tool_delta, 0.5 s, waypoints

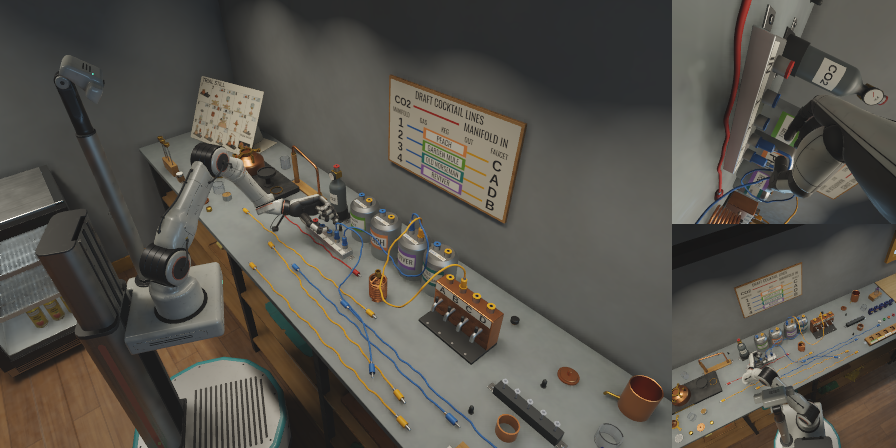R -79 1133 1456, 75 26 -61, 62 4 78, 19, tips 24 38 155, 24 95 156, 9 62 105, -14 59 92, -30 57 83. Base. Camera 2029, -4 61 79, 100 6 0

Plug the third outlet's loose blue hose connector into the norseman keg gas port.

R493457470517519515500t500500500i500499500m500500500r500499501l500499501 B500500500
